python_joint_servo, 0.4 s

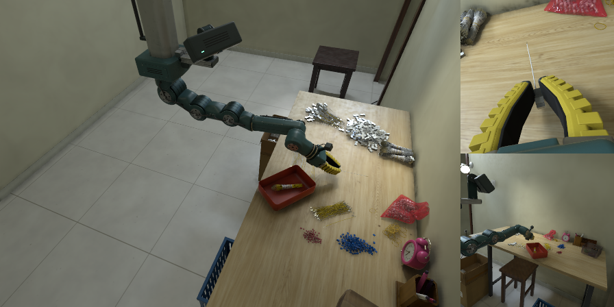R joints 1 67 14 17 13 -42 164, 789 -42 44, 83 13 -54, 16 -99 1, 9. Torso joints 23. Base. Camera 679 -908 919, -28 64 -71, 93 38 -2
arm.servo_j([0.022, 1.166, 0.243, 0.302, 0.223, -0.732, 2.870])
arm.gripper.move(0.009)
torso.move(0.023)
base.move(0.000, 0.000, 0.000)

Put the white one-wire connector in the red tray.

arm.servo_j([0.028, 0.972, 0.563, 0.381, 0.192, -0.935, 2.919])
arm.gripper.move(0.008)
